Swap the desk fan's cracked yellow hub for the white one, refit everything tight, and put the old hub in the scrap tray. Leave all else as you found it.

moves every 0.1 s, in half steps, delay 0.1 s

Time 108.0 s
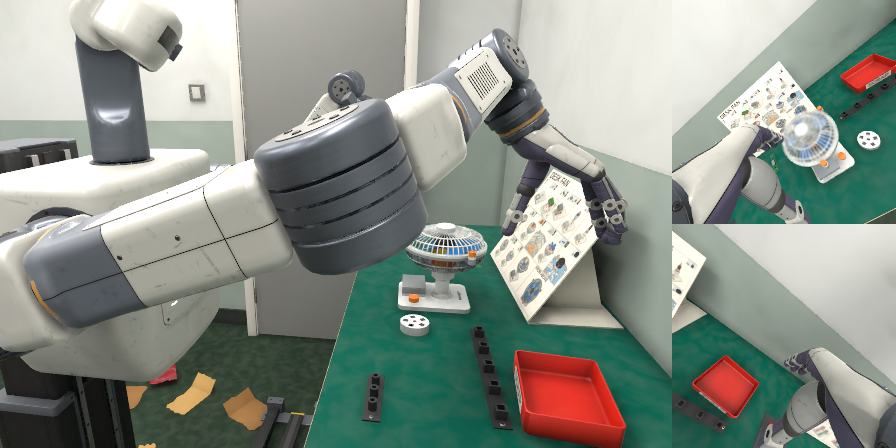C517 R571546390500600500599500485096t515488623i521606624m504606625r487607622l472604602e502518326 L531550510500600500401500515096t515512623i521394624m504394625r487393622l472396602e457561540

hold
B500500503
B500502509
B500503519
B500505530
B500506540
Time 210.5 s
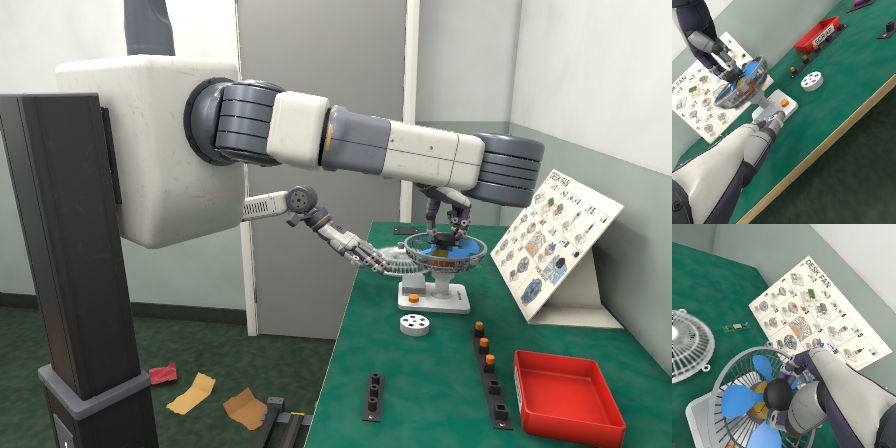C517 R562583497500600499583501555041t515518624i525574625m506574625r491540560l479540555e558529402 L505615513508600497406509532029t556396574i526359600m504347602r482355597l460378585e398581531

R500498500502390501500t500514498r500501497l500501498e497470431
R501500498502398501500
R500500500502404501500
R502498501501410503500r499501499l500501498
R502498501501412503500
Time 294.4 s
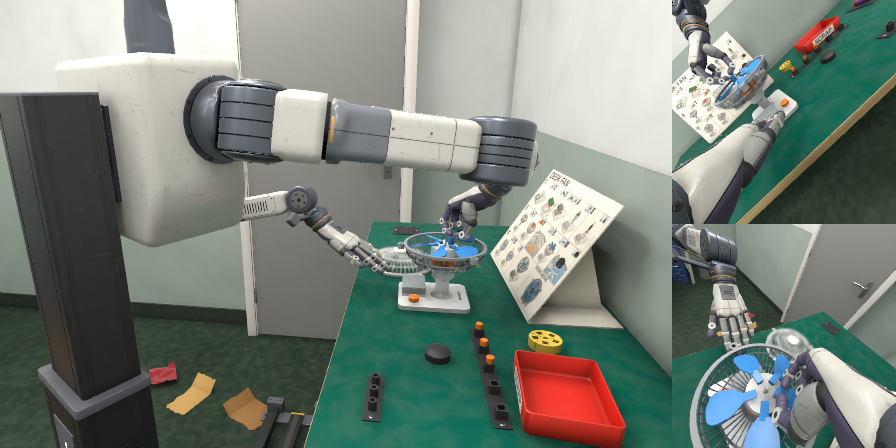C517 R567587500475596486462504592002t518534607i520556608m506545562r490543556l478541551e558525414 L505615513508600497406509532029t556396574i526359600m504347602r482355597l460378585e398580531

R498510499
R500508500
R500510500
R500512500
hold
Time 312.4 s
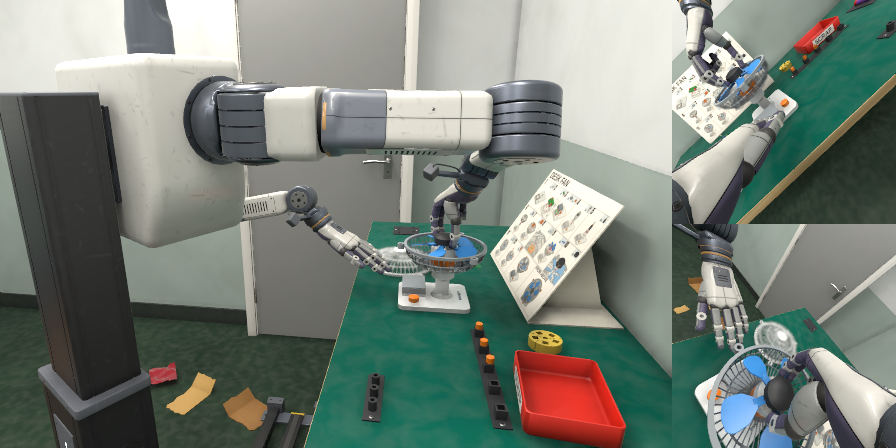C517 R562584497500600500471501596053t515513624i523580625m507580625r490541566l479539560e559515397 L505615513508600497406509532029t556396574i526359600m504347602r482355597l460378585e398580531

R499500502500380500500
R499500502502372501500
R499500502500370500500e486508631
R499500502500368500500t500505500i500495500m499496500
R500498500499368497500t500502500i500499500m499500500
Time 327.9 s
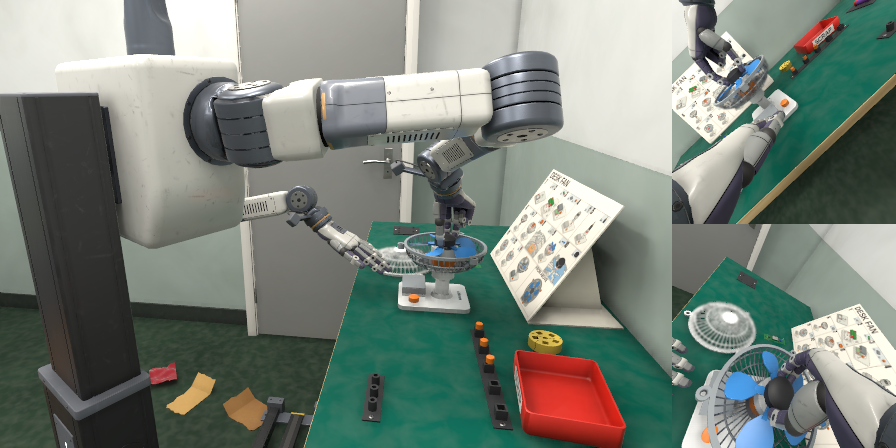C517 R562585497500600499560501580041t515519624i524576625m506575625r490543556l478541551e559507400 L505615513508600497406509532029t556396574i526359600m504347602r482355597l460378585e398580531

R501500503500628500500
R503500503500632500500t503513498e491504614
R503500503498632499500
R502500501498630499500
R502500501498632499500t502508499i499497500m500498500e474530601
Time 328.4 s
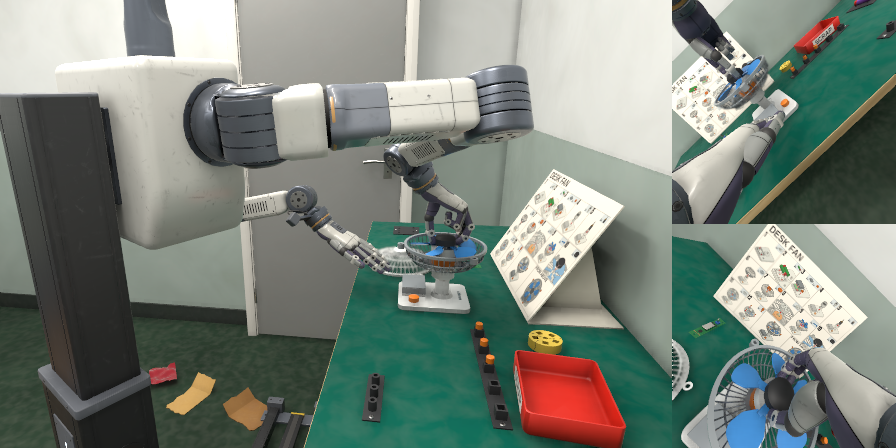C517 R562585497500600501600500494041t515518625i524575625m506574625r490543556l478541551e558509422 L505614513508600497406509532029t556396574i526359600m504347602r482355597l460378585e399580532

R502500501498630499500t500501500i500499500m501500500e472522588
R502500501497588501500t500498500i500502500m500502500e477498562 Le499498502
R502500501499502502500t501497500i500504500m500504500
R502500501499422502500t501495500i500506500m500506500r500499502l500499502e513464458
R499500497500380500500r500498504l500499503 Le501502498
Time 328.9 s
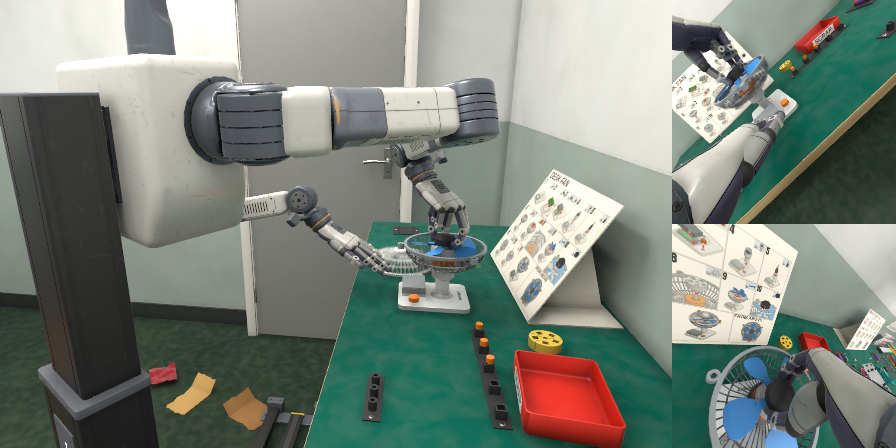C517 R562585498500600500575500433047t515515625i524578625m506577625r490543556l478541551e554510435 L505615513508600497406509532029t556396574i526359600m504347602r482355597l460378585e399580532

R497500497500372500500t500498500i500502500r500497505e526482405
R498498499500370500500r500499506l501499505
R500504500499370502500r500500504e520496380
R502500501500370500500r500501503l500500503
R501500498502374501500r500500502l500500502e504492389
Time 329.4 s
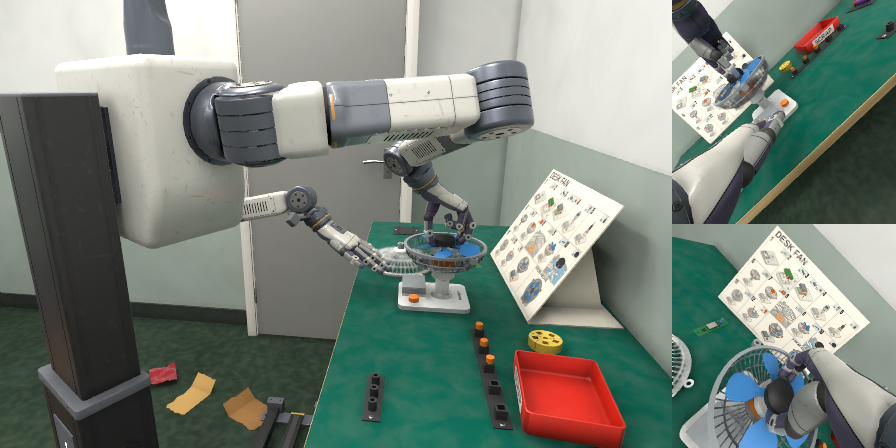C517 R562585497500600500598500519054t515512625i524581625m506581625r490541563l479540557e558507417 L505615513508600497406509532029t556396574i526359600m504347602r482355597l460378585e398580531

R499500497502384501500r500500502
R501500498501394503500t500501500
R502502501501408503500r500499501l500499501e496486458
R504500501502424501500
R503500503502434501500
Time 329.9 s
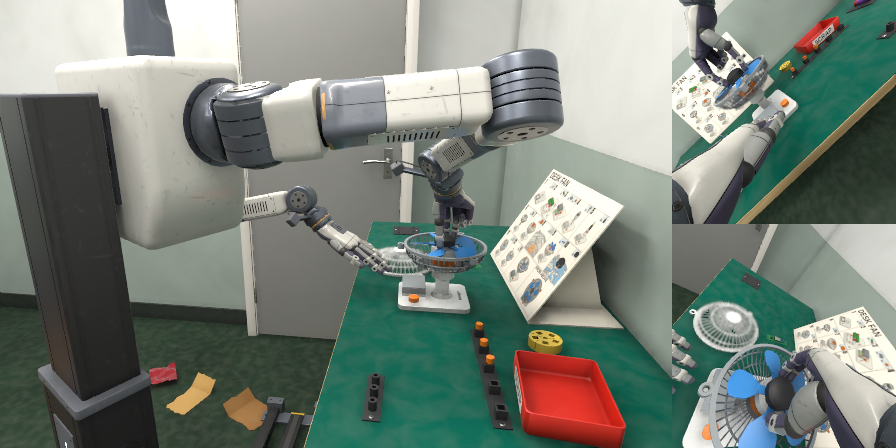C517 R562585497500600499544501590053t515513625i524581625m506581625r490541565l478539559e558505399 L505615513508600497406509532029t556396574i526359600m504347602r482355597l460378585e398581531

R502500501500438500500
R504498501500436500500t500501499e502526494
R502500501500434500500e503552491
R502502501502434501500e505568498
R500502500502430501500t500499500e503568510 Le500498500
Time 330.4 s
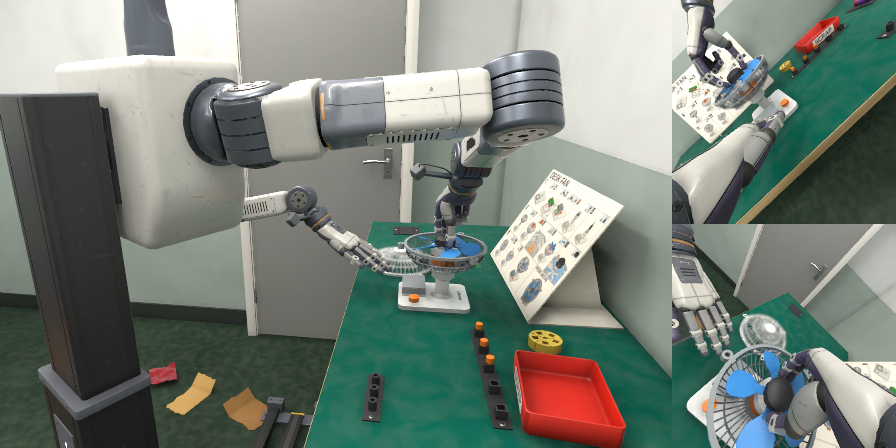C517 R562585497500600499494501600052t515513624i524581625m506581625r490540566l478539560e558508397 L505615513508600497406509532029t556396574i526359600m504347602r482355597l460378585e398581531

R500500500500416500500e500568528
R498500499500398500500t499499501
R499500502500382500500
R501502503502374501500
R499502502500370500500e487512629
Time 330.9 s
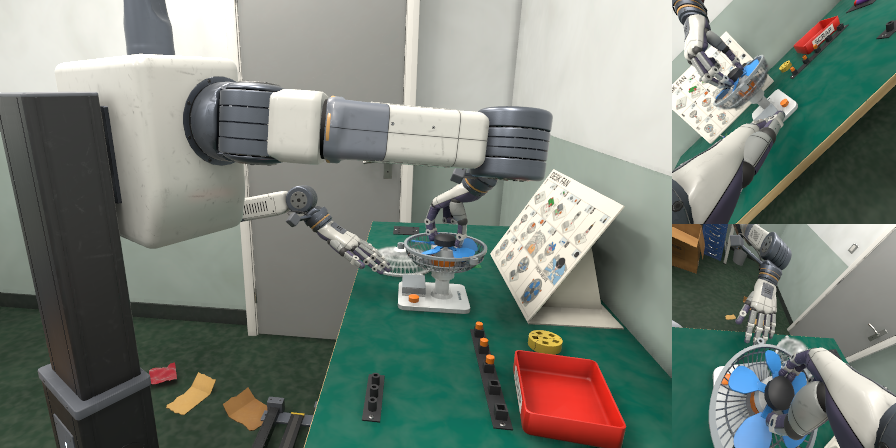C517 R562585497500600500430500572053t515513625i524581625m506581625r490540566l478539560e559522406 L505615513508600497406509532029t556396574i526359600m504347602r482355597l460378585e398580531

R500502500500370500500t500502500i500498500m500498501e480496637
R500502500498368499500t500507500i501500500m500492501
R500502500498370499500t501505500i500498500m500498500e464486623
R500500500498402499500t501508499i500496500m500498499r500500498l501501498
R503500499499446497500t501513498i499491499m500496498r500500497l501501497
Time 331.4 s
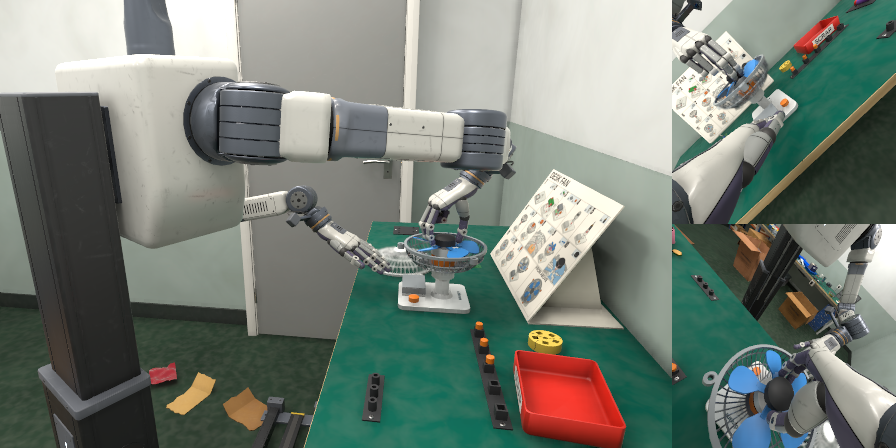C517 R562585497499600501406499467047t515516625i524580626m506577625r490540566l478539559e552522439 L505615513508600497406509532029t556396574i526359600m504347602r482355597l460378585e399580531

R505500498499484497500t500513498i500492499r500500497
R503500497t500512498i500493499m500494499r500500497l501500497
Ri500493499m500494499r500500497
R501500498498514499500t501512498i499493499m500493499r500500497l500500498 L505500498
R501500498500556500500r500500497l500500498 L526500488500498500500
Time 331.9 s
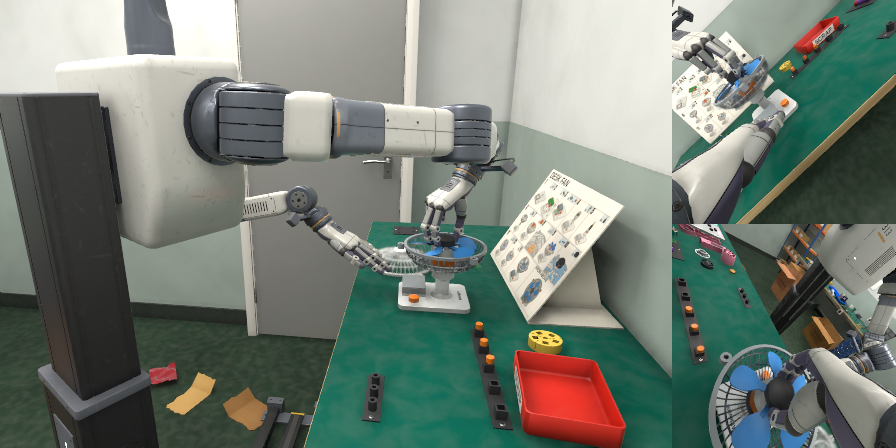C517 R562585497500600500411500454041t515520624i524576625m506576625r490540561l479539555e552521440 L505615513508600497406509532029t556396574i526359600m504347602r482355597l460378585e398580531

R503500499500598500500 L549502475500496500500
R503500497501624498500r500501497l500501498e535502385 L572502465
R503500499500630500500 L581502464500496500500
R501500498500630500500e523490368 L577504471
R502502501502628501500t502512498r499501499l500501499 L561512480
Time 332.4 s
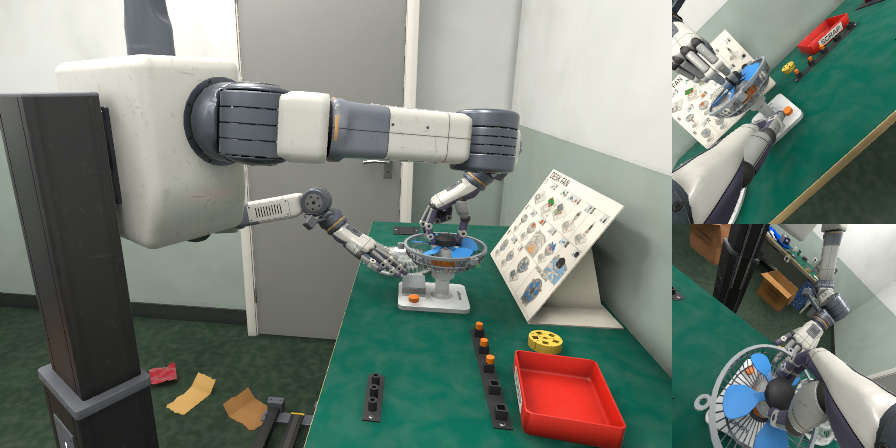C517 R562585497501600499403501524041t515520624i524576625m506576625r490541557l479540552e557522422 L517615508508600497405509530029t556396574i526359600m504347602r482355597l460378585e410581527

R500500500503622499500e506478385 L538516488
R502500501503616499500e501464404 L517522495
R500500500501600498500r500502499l500501499 L504522499
R502502501500586500500 L499520502
R500502500500576500500e497466473 L497516501e497504497
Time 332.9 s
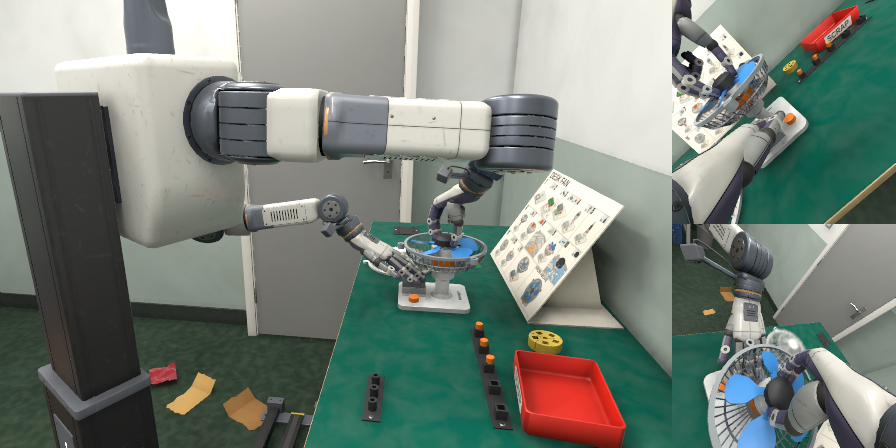C517 R562585497500600499468501595041t516519624i524575625m506575625r490542556l478542551e558515397 L525619505508600497405509529029t556396574i526359600m504347602r482355597l460378585e418580523

R500500500502572501500 L497516501e495506496
R500500500502570501500e499464496 L497518501i501498497e497506497
R502502501500568500500 L497520501m500501501
R502502501500568500500 L497522501i501499498
R502502501500576500500 L497522501i501499498m500502503
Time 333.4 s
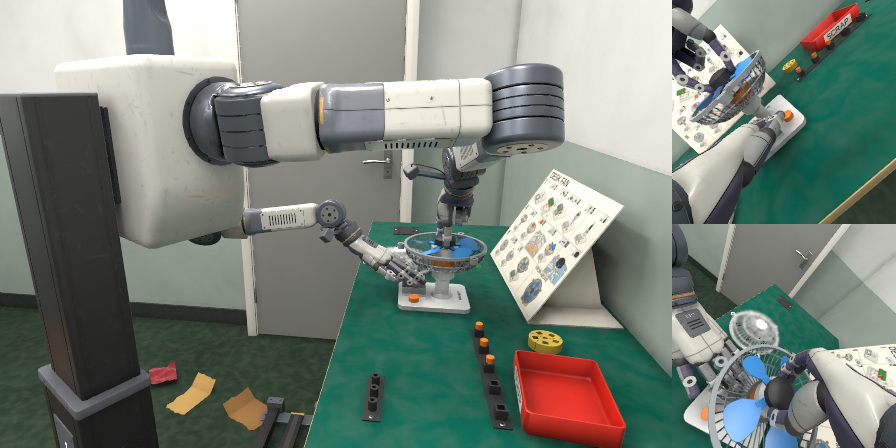C517 R562585497500600500519500598041t516519624i524575625m506575625r490543556l478542551e558509395 L525621505510599497405511529031t556396574i526357598m504344599r482355597l460378585e416581523

R502502501500588500500 Li501500498m500504505r500501501
R503502503500600500500e505510551 Li501500498m500505506
R503502503500612500500 Li501500499m500506506r500502502
R503502503500624500500e502508601 L497514501503500510500i501503502m500506507
R504502501500630500500 Li501500498m500507507r500502503
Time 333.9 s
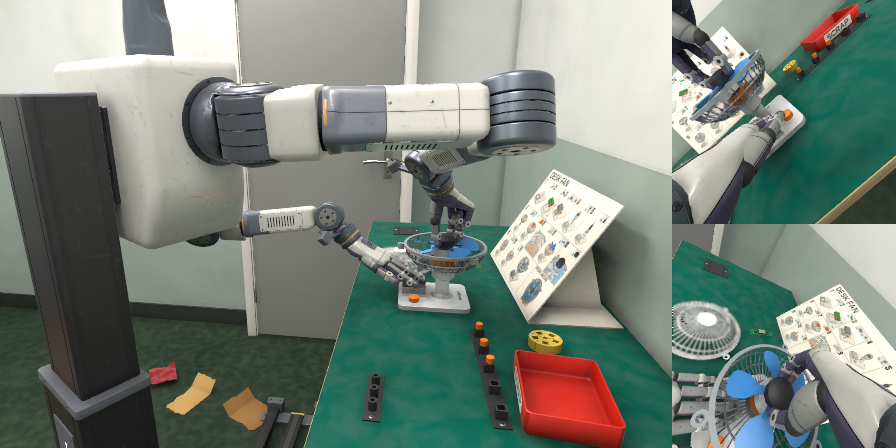C517 R562585497500600500579500562041t516519624i524575625m506575625r490543556l478542551e559512403 L525622505512599496405513529032t556396574i527356596m504344598r482354596l460378585e415582522

R504502501498632499500e489510617 Li501500497m500506506
R504502501498630499500 Li501498495m500506507
R504500501497630501500t501511498i499496499m500496499e475524608 Li501500497m500508509
R504502501499630502500t501504500i500499500m500499500e473524592 Li501501499m500509511
R502502501499622502500t500499500i500501500m500501500e472516581 Li500499500m500509511e508496501
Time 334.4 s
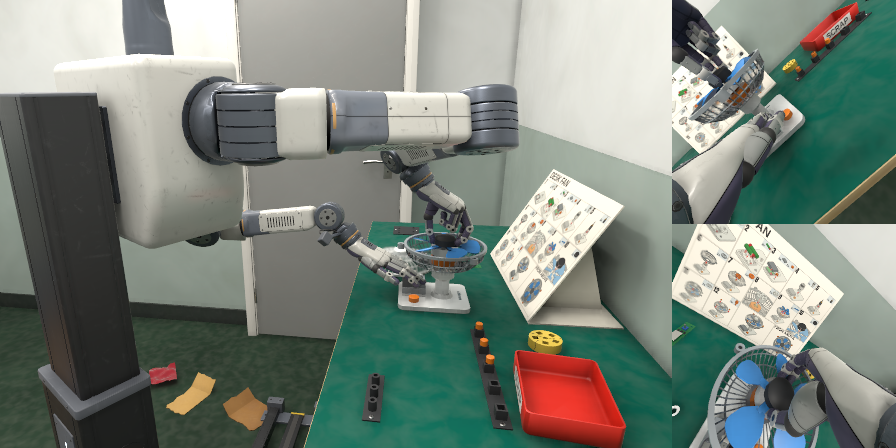C517 R562585497500600501589500454041t515518624i524575625m506575625r490543556l478542551e555517432 L525622505512599497405512529032t556396574i527355593m504343597r482354596l460378585e416582522

R502502501497548501500t501497500i500503500m500503500 L498514499m500509511
R502502501497460501500t501496500i500505500m500505500 Li499499501m500509510
R504500501499394502500t501495500i500506500m500505500r500499502l500499501e523470436 Li499502504m500510511
R503502497500374500500t500497500i500506500m500503500r500498506l501497503 Lm500510511
R503502499500368500500i500506500r500499504l501498506 Li500502503m500511512
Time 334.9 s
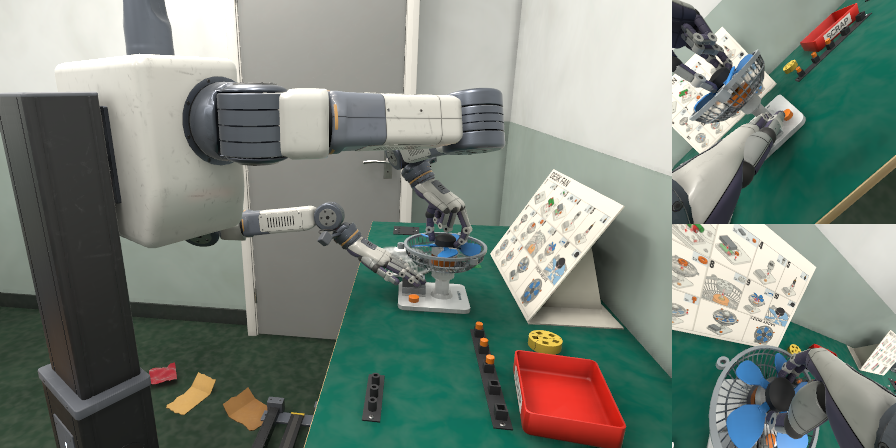C517 R562585497500600500591500458052t515513625i523579625m506580625r490542557l478542551e556513428 L525622505513599497405513529032t556396574i527355595m504344599r482354597l460378585e415582522

R500502500500370500500i500503500r500497504l501499504e520482388 Li500501501m501512513
R501502503499370502500i500499500r500498504l500500502
R502502501499370502500l500500502e506484389 Lm501513513
R503502499502380501500i500498500 Li500501501
R503502499502386501500r500500502 Lm501513513
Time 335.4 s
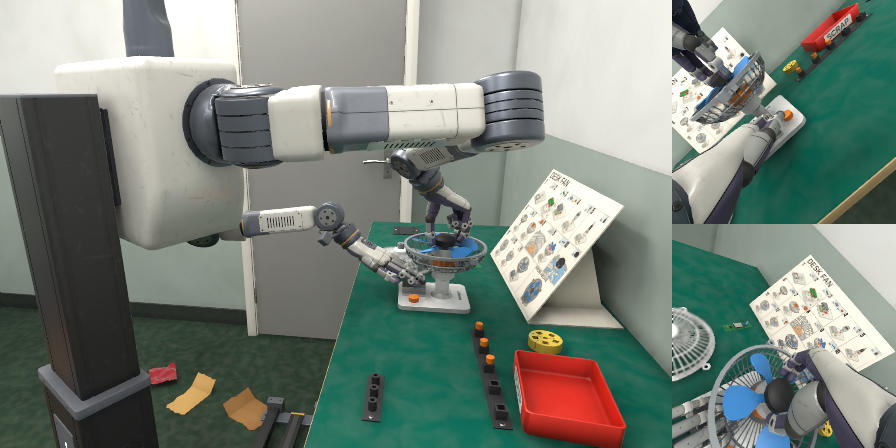C517 R562585497500600499588500548054t515512624i523582625m506581625r490539564l478540556e559511408 L525622505513599497405513529031t556396574i527356596m504345600r482355597l460378585e415582523

R502504501501400503500r500501501l500500502 Lm501513513
R503502503501414503500r500501501e496484471
R505500504501428503500r500501501 Lm501514514r501501501
R506502502500434500500m501501501
R506502502500434500500l501499501
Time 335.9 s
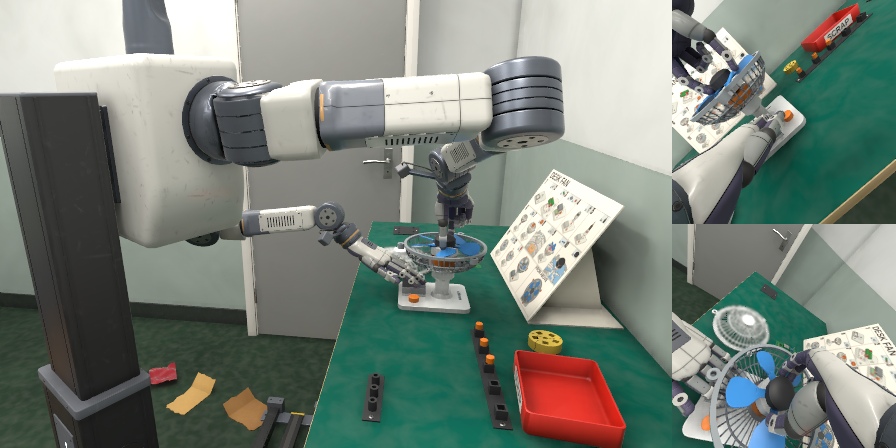C517 R561585497500600500528500596053t515512624i523581625m506580625r490540565l478540559e558508396 L525622505513599497405513529031t556396574i527356596m504345600r482355598l460378585e415582522

R504502501500432500500e502532501 Lm501515514
R501502503500430500500t500501500e501556503 Lm501515515e508496501
R501504503500430500500m500502500e501564509
R501502503500418500500e500568528 Lm501516515
R501502503499402502500e499566555 Lr500501500
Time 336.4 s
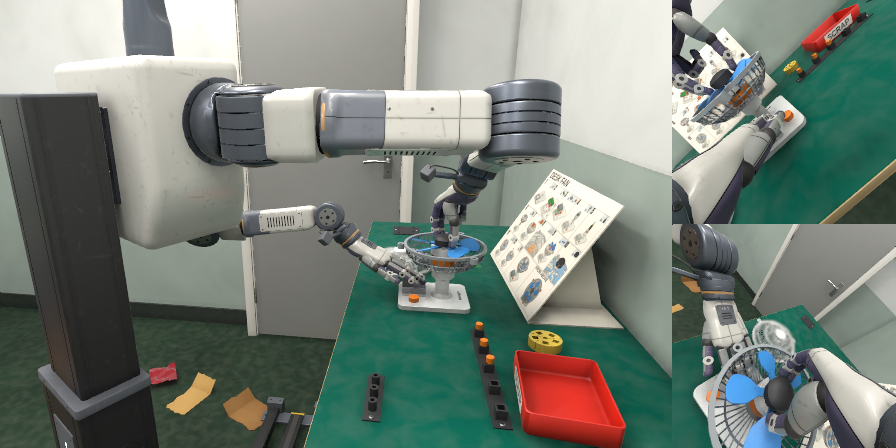C517 R562585497501600500475501597053t515513624i523581625m507580625r490540566l479539560e558515397 L525622505513599497405513529031t556396574i527356596m504345601r482355598l460378585e415582523

R501504503499384502500
R501504503499376502500
R501504503500370500500e487512623
R499504502500368500500m500502501e480494631 Lm501516515r500499500
R501502503499370497500t500510500i500489501m500490501
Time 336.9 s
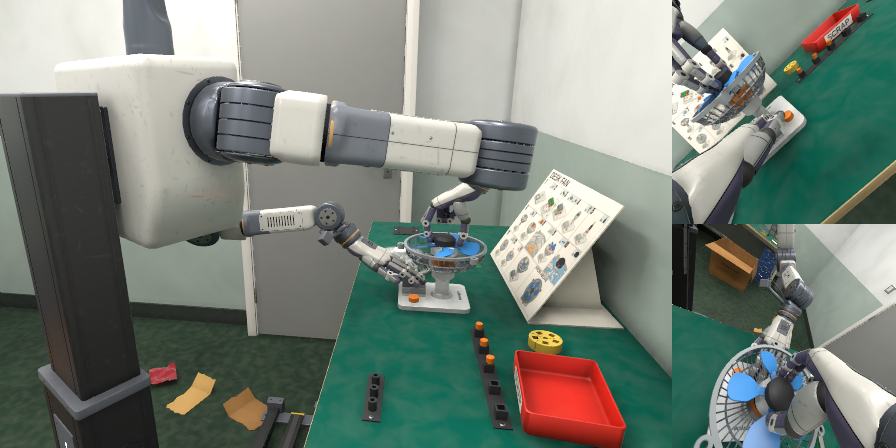C517 R562585497500600501409500541053t515513624i523581625m507580625r490540566l479539560e558526416 L525622505513599497405513529030t556396574i527356597m504346601r482356598l460378585e415582523

R502502501499370497500t500504500i500498500m500499500l500500499e467486624
R504502501497396497500t500508499i500497500m500498499r500500498l500500498
R504502501496438499500t500508499i500498499m500498499r500500497l500500497 Lm501517516
Rt500510498i500495499m500495499r500500497
Rt499511498r500500497l501501497
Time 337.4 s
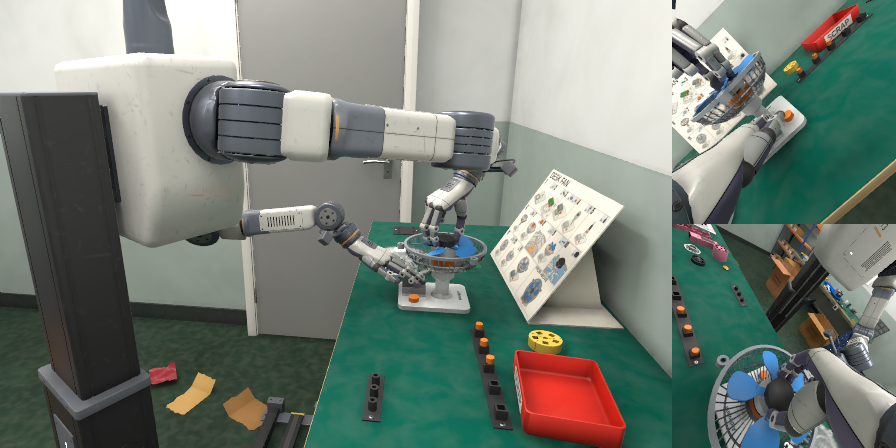C517 R562585497499600501411499455042t517518624i524575625m506575625r490540564l479539558e552524440 L525622505513599497405513529030t556396574i527356597m504346601r482355598l460378585e415582523

Rt499512498i500495500m500495499r500500497
Rt499513498r500500497l501501498
R504502501499532497500t499515498i499494500m500494499l500500498 Lm501518516
R504502501501578498500t499516497i499493499m500493499r500501498l500501499e524502434
R504502499501614498500t500517496i499492498m499491498
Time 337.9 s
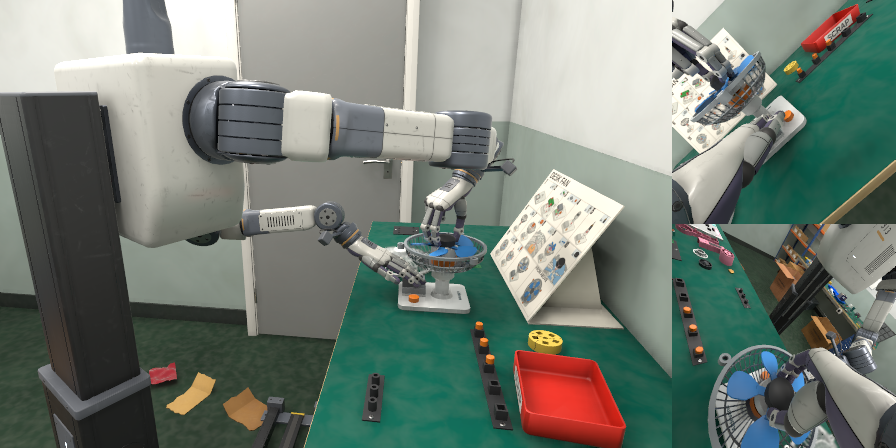C517 R562585497500600500406500465041t516519624i524574626m507575625r490540560l479540554e553524436 L525622505513599497405514529030t556396574i527356597m504346601r482355598l460378585e416582522

R503502499500628500500t501518496
R503502499500630500500t502519496i499491498m499489497e528498372
R504502501502632501500t502520495
R504500501502606501500t503521495i499490498m500488497
R504500501502576501500t503522495
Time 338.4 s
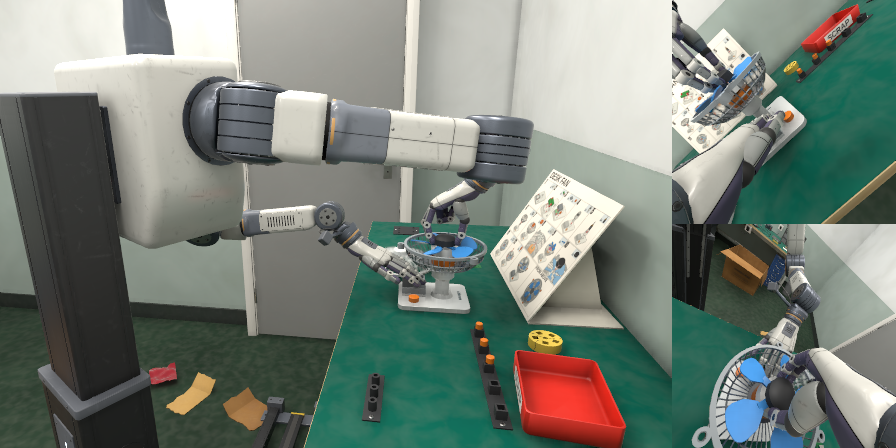C517 R562585497500600499420501560040t516520624i524574625m506575625r490541559l479541554e558524408 L525622505513599497405514529030t556396574i527356597m504347602r482355598l460378585e415582523

R503500503502550501500t502523494i499489498r499501499l500500499 Lm502518516
R503502503500540500500t502525494i498488498m500487497e500486466
R502500501500536500500
R502500501501536498500t502526493r500501499e501476475
R502502501500538500500m499487496r500501498l500501499
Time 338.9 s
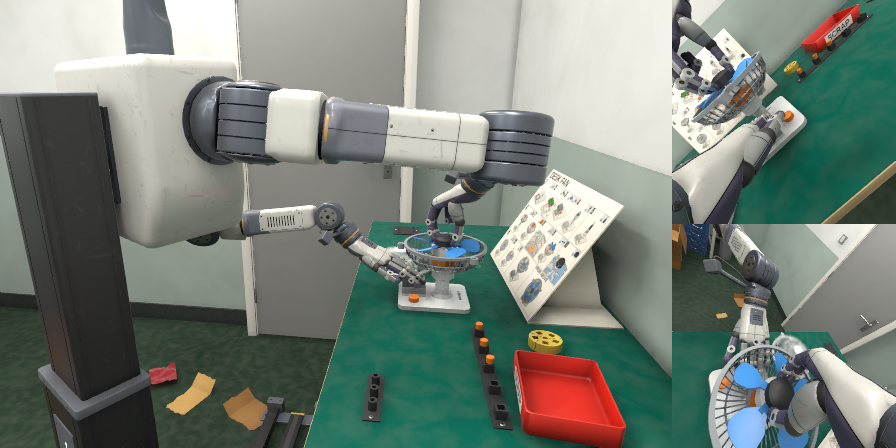C517 R562585497500600500449500586039t516520624i524574625m506575625r490542558l478541553e558521400 L525621505513599497405514529030t556396574i527356597m504347602r482355598l460378585e416582523

R504502501500548500500l500501498
R504502501498562499500
R504502501498572499500m500487496
R502502501500576500500
R502502501500574500500e501474492
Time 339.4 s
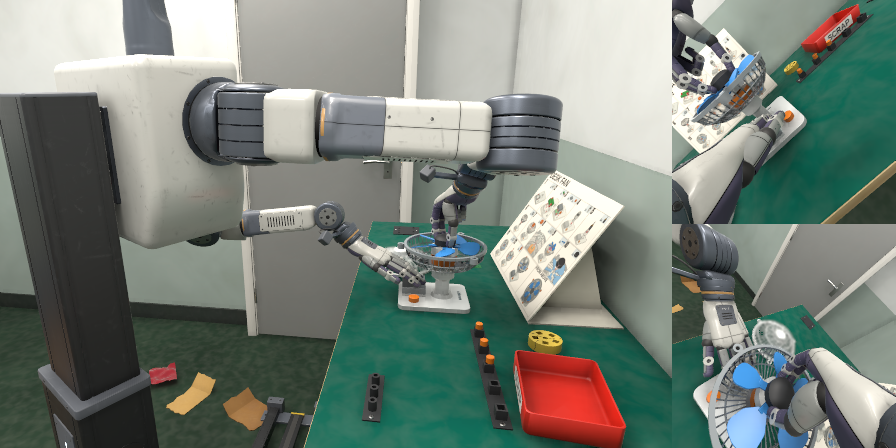C517 R562585497500600500486500599039t517520624i523574625m506575625r490543557l478542551e558517395 L525621505513599497405514529030t556396574i527356597m504347602r482355598l460378585e416582523

R502502501500574500500
R504502501500576500500
R504502501500584500500e502502524
R504502501500596500500
R504502501500606500500
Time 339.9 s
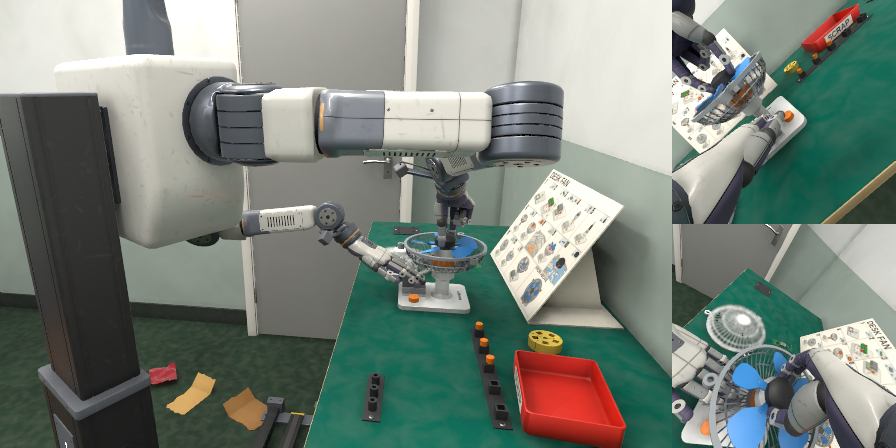C517 R562585497500600500545500589039t517520624i523574625m506575625r490543557l478542551e558514395 L525621505513599497405514529030t556396574i527356597m505347602r482355598l460378585e416582523

R504502501500616500500e503512584
R504502501500624500500t501527493i499487497m500486496r500501499
R504502501498630499500 Lm501518517
R504502501497632501500t501530491i498485497m500484495e486520614
R504500501499632502500t503534489i498484496m499483494
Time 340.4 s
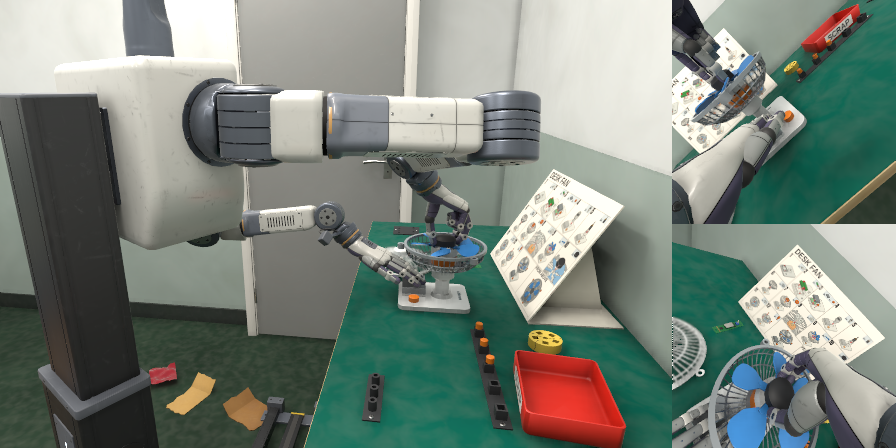C517 R562585497500600501599500517039t516520624i524574625m506574625r490543556l478542551e559518414 L525622505513599497405514529030t556396574i527356597m504346602r482355598l460378585e416582523

R504502499499630502500t504536488i498483496m499482494e475510604 Lm501518516
R503502497497632501500t509536488i498485496e471488596 Lm500519516
R503500499500490500500t513536488e502498494 L502500501500500500500
Rt518536488m498480493e512510455 Lm500518516
R499500496
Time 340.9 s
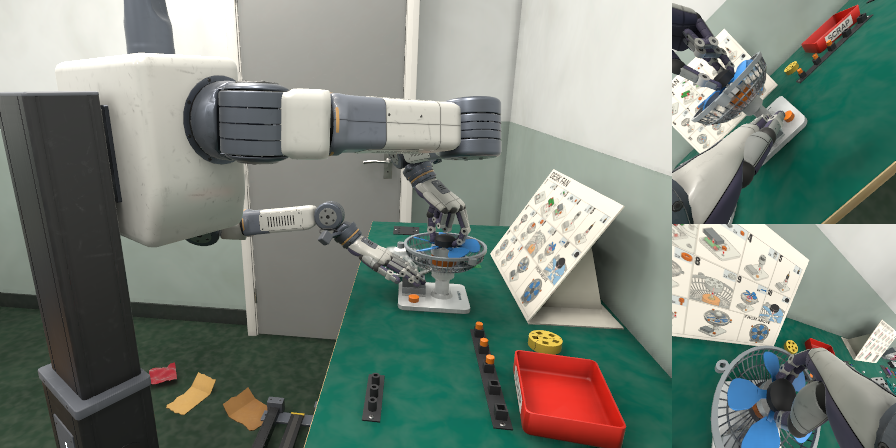C517 R562585498500600500587500450039t511520624i525572625m506575625r490543556l478542551e556520428 L526621505516599496406517529028t556396574i527356597m506351606r482355598l460378585e415582523

Rt508536488m500482494
Lm501512510
Rt503535489m500485495 Lm502511509
Rt504532490i497486497m500486495 L496514501m501511509
Rt504530491i497487497 L496518501m500510508
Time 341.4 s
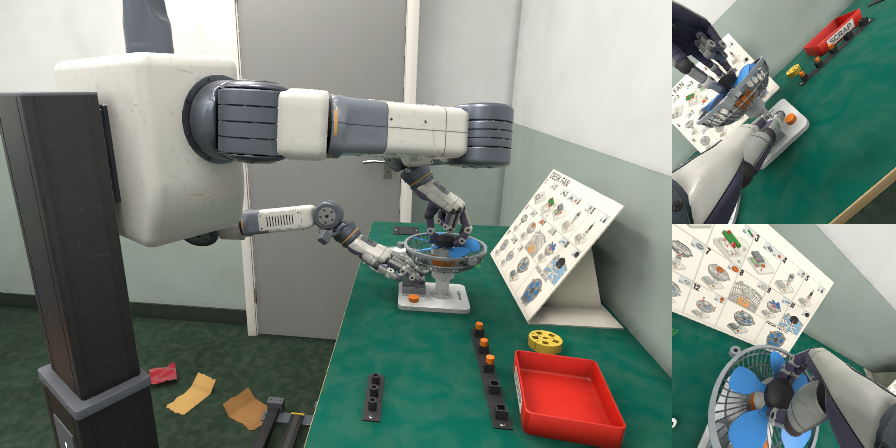C517 R562585497500600501592500460039t518519625i524573625m506573625r490543556l478542551e556521428 L526620505516599496406517529027t556396574i527356597m505353609r482355598l460378585e415582522

Rt504529492m500487496 L495524502m501509507
Rt503528492i498488498 L494528504m501508507
L495530502m501507506
L495530502m501506505
R503502503500508500500t503530491i498485497m500485495 L497530501m501506506
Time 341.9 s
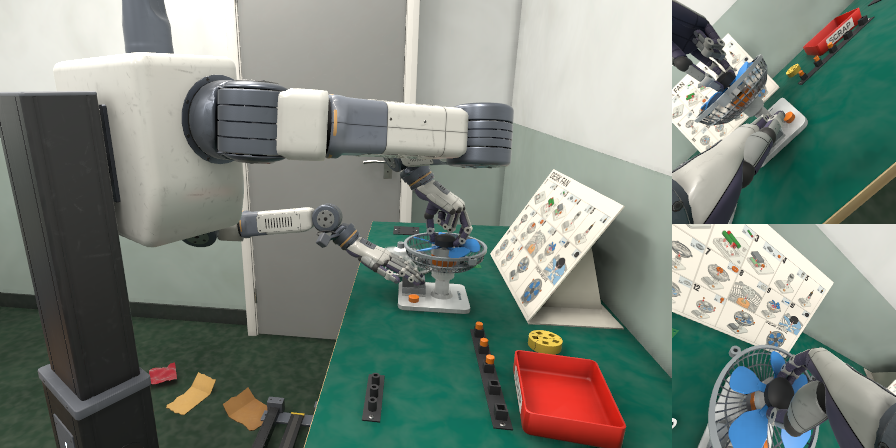C517 R562585497500600501591500460039t518520624i524574625m505574625r490543556l478542551e556521428 L525622505518598496406518529029t556396574i527356597m504349605r482355598l460378585e414582522

R503502503500522500500
R503502503499534502500e493500525
R503502503501542503500e492492529
R504502501499544502500e491482531
R504502501499544502500t508530491m501484494e490480533
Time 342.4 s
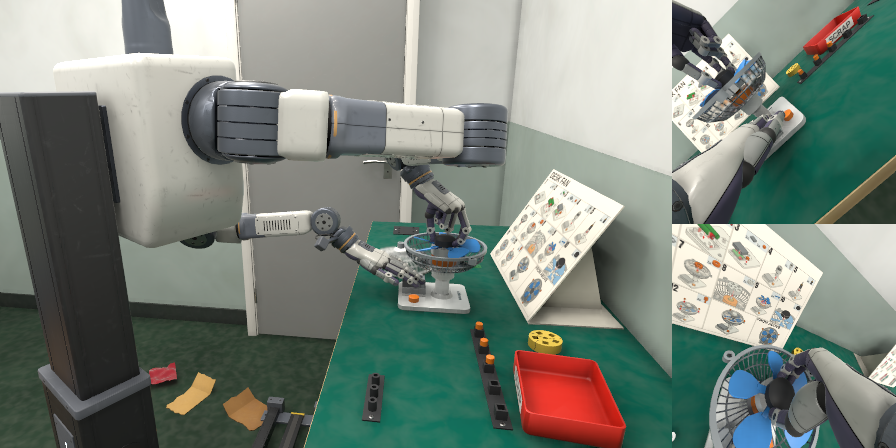C517 R562585498500600501581501441039t513520624i524574625m505575625r490543556l478542551e554520433 L525623505519598496406519529031t556396574i527356596m505346601r483355597l460378585e413582522

R502502501499538502500e492482529 Li500501501
Rt512529492 Lm500510511
R503502499 L500518500
R503502499501504503500t514529492m498482494 Lm500511511
hold
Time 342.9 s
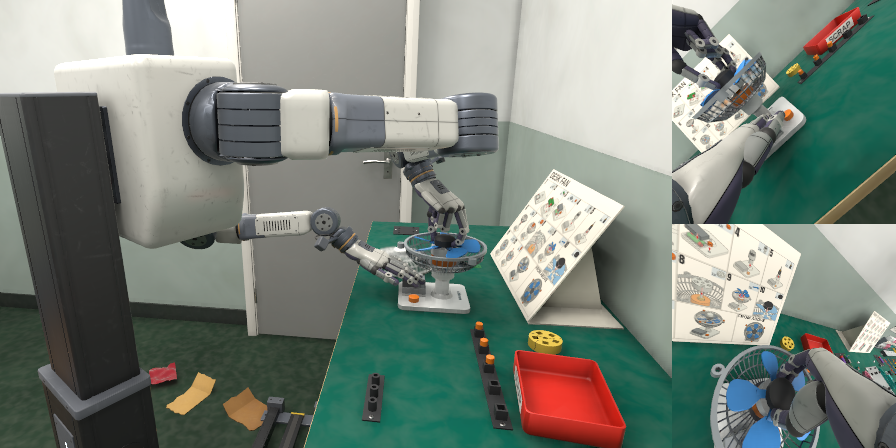C517 R562585498501600501569500427039t511520624i525573625m508576625r490543556l478542551e553518437 L525623505519598496406520529031t556396574i527356596m505346601r483355597l460378585e413583522

Rt515529491
R502502501499500502500t512524494i497489498m498486496 Li500501502m499511511
R502502501499488502500t505509499i499496500m499494499
R503502499499474502500t499499500i500501500m500501500 Lm499511512
R503502499501466503500t498497500i500503500m501503500 Li499502502
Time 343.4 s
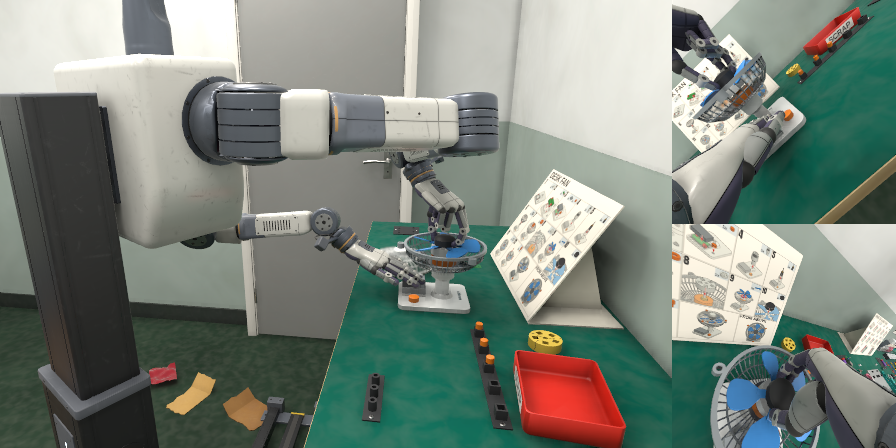C517 R562585498501600501572500430041t513519624i525574626m507577626r490543556l478542551e553517437 L525623505519598496406520529030t556396574i527356597m505346601r483355597l460378585e413583522

R503502499502468501500t498496500i500505500m501505500 Li499503503m499512512
R504502501500478500500t500491500i499508500m500509500r500500503l500500502 Lm500511511
R504502501t501491500i499506500m499504500r500498506l501498505 Li500501500m500511511
R504492501t502491500i499503500m499500500r500499504l500499503 Lm500511511
R502478501499498502500m499497500r500498505l501498505
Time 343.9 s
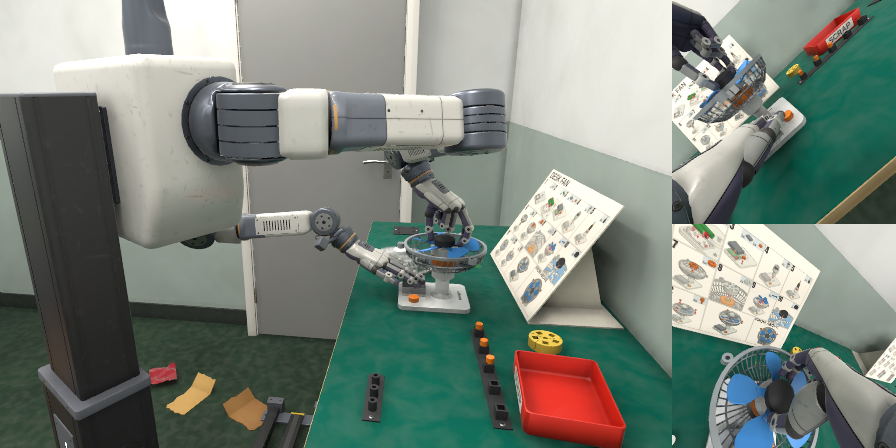C517 R562584497500600501583500445055t513513624i524582626m507584626r490542560l478541554e555516433 L525623505519598496406520529030t556396574i526357597m504346602r483355598l460378585e413583522

R504472501500484500500t502498500i500499500r500499504e506478483 Li500501502m500512511
R504474499500466500500t500502500r500498503l501499504e508472471
R504480499500452500500t500503500r500500502e510472461 Lm500512512
R504480499500446500500t500503500r500500502 Li501500500m500512512e515496499
R504484501500454500500e509482458
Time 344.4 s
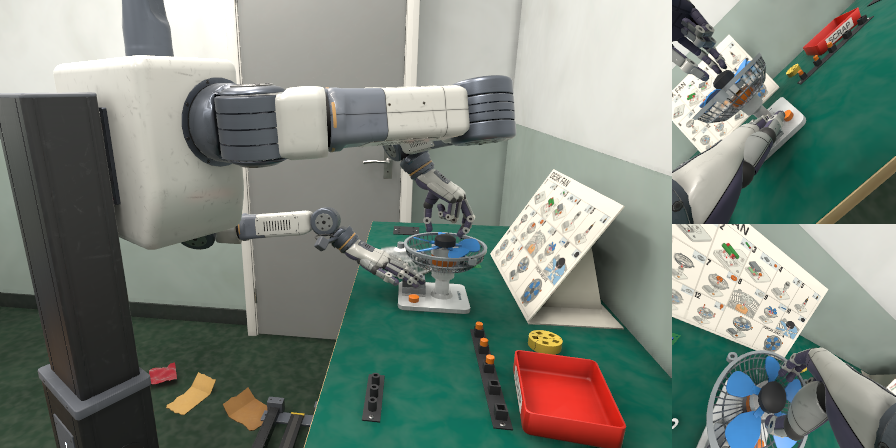C517 R561578497500600501595500469055t515511624i524581626m506582626r490541565l479539559e557511426 L525623505519598496406520529030t556396574i526357597m504346601r482355597l460378585e413584522

R506488502500464500500 Le516484497
R504498501500480500500e504504484
Lm500513513
hold
hold
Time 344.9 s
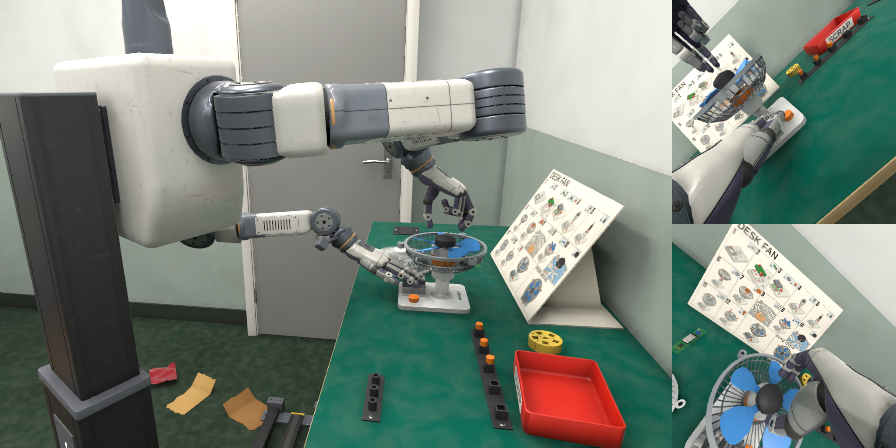C517 R562576497500600501599500485055t515512624i524581626m506582626r490541566l479539559e557509422 L525623505519598496406519529030t556396574i527356597m504346601r482355597l460378585e413583522

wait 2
R506504500
R506506502
R506506502
hold
Li500501500m499513513
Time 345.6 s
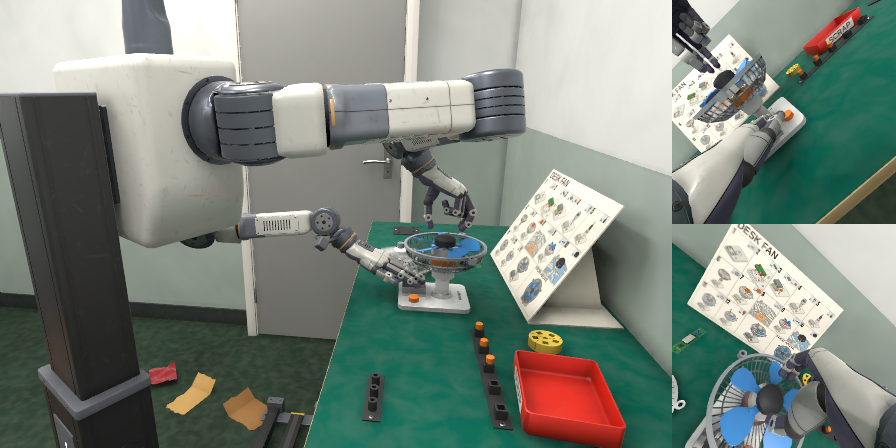C517 R562576498500600501599500485055t515512624i524581626m506582626r490541566l479539559e557510422 L525623505519598496406520529030t556396574i527356597m504346601r482355597l460378585e413583522

hold
Lm499514514
L497526501502500518500
L495532502503500520500i500500501
L493540502504500525500i500499500m500514513
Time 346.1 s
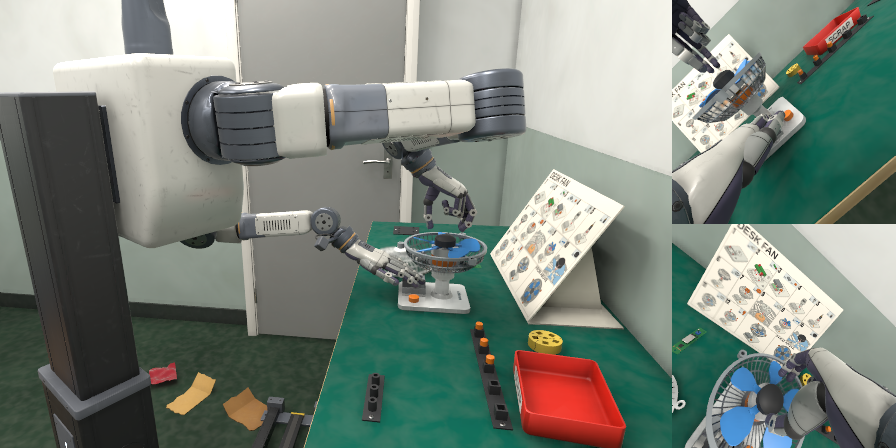C517 R562576498500600501599500485055t515512624i524581626m506582626r490541566l479539559e557510422 L525623505518598496406519529031t556396574i527356596m504345600r482355597l460378585e413583522

L493546502505500527500m500514514
L493550502504500529500i500502502r500501501
L493556502505502532500m500518518
L493556502505502534500i500504505m500518519r500503504
Li499506508r500504505
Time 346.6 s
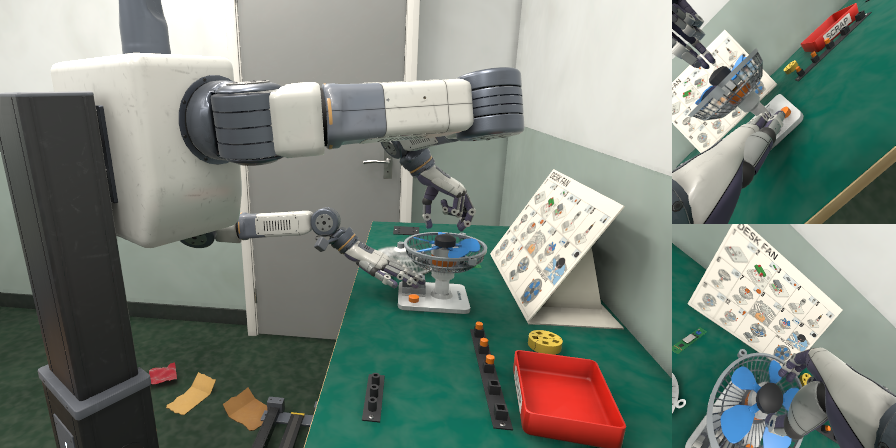C517 R561576497501600501599500485055t515512624i524581626m506582626r490541566l479539559e557510423 L524625505516599497406517529035t556396574i527352591m504341594r482351592l460378585e414583522

Lm501522523
Li500508510m501523524r500506507
Lm501524525r500506508
Li500509511m501526526r500509511
Li500509511m501525525r500510511
L496552501505500534500m501526525r500509510
Li500511512m501527525r500510511
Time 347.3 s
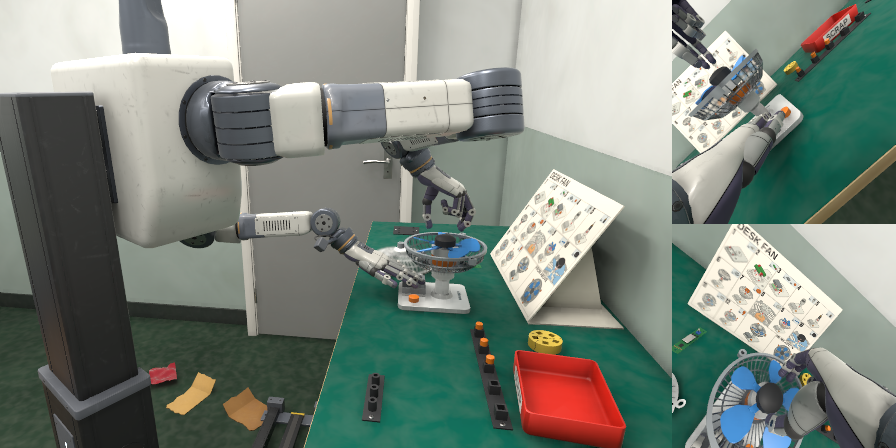C517 R561576497501600501599500485055t515512624i524581626m506582626r490541566l479539559e557510422 L524624505517598496406517529034t556396574i527353592m504341595r482352593l460378585e414583522

Li500511512m501528526r500509510
Lm501530526r500509510
Li500511512m501531526r500510510
Li500511512m501531526r500510511
R509506503 L490558503i500511512m501532526
R511506504 Li500511510r501510510
R512508507 Li500509509
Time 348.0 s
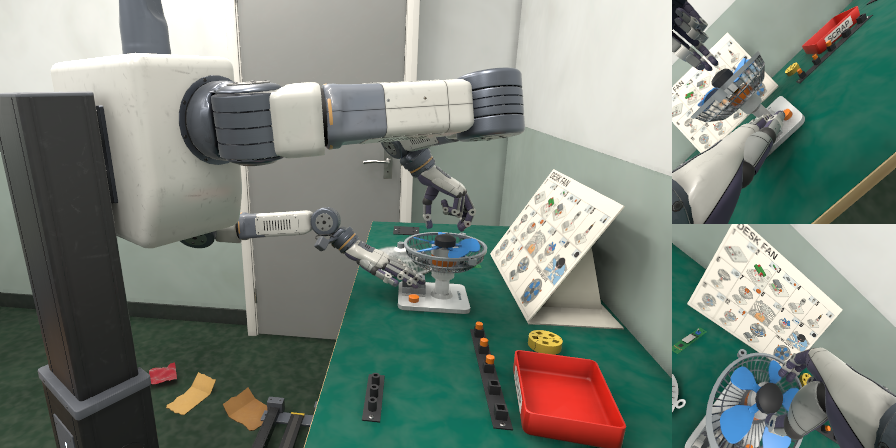C517 R561576497501600501599500485055t515512624i524581626m506582626r490541566l479539559e557510422 L525624505518598496406518529031t556396574i527356596m504345599r482355597l460378585e414583522

R512510507 Li500510509
Li500510510
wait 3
Lm502530524
Li499510510
hold
hold
R506486513499492502500t500499500i500502500m500501500 Lr500508509
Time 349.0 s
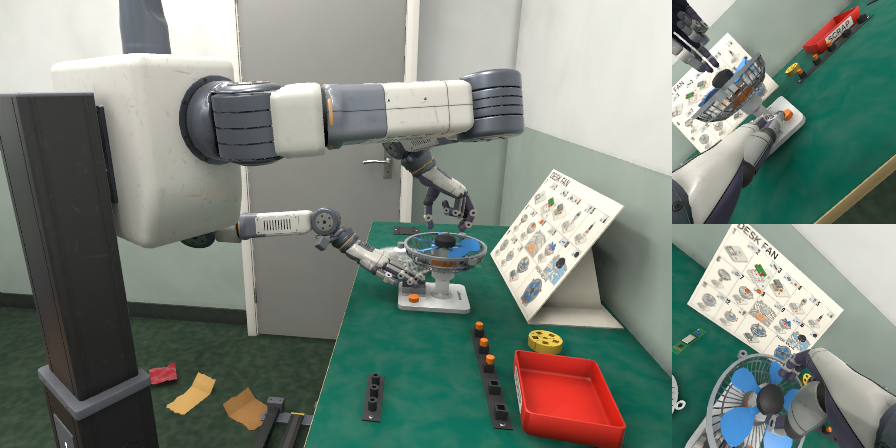C517 R562577498501600501599500485055t515512624i524581626m506582626r490541566l479539559e557510423 L525623505518598496406518529031t556396574i527357597m504345600r482355598l460378585e414583522

R502472529499480502500
R491478560499454502500
R482506589499430502500e493494530 Lr500508508
R475530608499416502500e491504535 Lr500507508e533492497
R473540614500410500500e491510537
